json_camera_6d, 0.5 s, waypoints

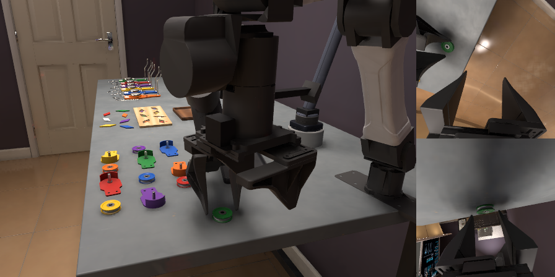R 23 119 563, 19 88 -44, 97 -9 24, 52. L 82 65 423, 1 93 36, 57 29 -77, 75. Camera 323, 0 -94 -34
{"right": {"position": [0.023, 0.119, 0.563], "rotation": [-0.168, 0.466, 0.869, 0.968, -0.090, 0.235], "gripper": 0.052}, "left": {"position": [0.082, 0.065, 0.423], "rotation": [0.825, -0.209, 0.526, 0.566, 0.294, -0.771], "gripper": 0.075}}

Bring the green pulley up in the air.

{"right": {"position": [0.024, 0.128, 0.566], "rotation": [-0.168, 0.473, 0.865, 0.968, -0.088, 0.236], "gripper": 0.052}, "left": {"position": [0.082, 0.065, 0.423], "rotation": [0.825, -0.209, 0.525, 0.565, 0.294, -0.771], "gripper": 0.075}}
